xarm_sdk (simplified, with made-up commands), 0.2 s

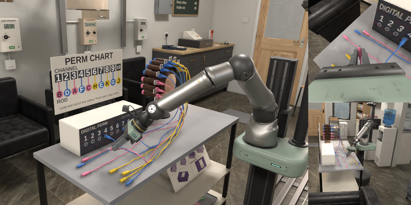R 643 -384 888, 50 -51 -70, -71 -70 0, 12. Base. Camera 1343 374 1429, -74 -59 -32, -64 77 4
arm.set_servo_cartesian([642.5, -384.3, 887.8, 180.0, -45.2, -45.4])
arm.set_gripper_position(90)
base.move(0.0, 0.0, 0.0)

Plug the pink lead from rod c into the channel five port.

arm.set_servo_cartesian([605.8, -399.7, 887.0, 179.7, -45.2, -55.2])
arm.set_gripper_position(0)
base.move(0.1, 0.0, 0.0)
